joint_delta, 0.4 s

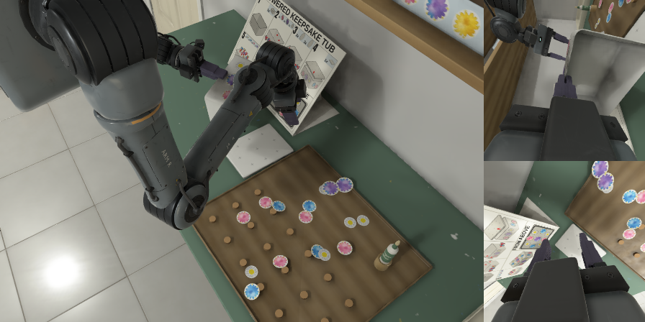R joints -4 9 -14 115 8 -89 59, 461 -216 205, 36 -5 -93, -73 -63 -25, 58. L joints 34 45 -94 97 19 23 -55, 394 1 222, 34 -94 -4, 11 8 -99, 2. Torso joints 607. Base. Camera -89 -654 923, 38 45 -81, 76 -66 -1

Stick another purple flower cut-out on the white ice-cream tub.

R566361801343323509134500 L491496546474456528677499 B500500500
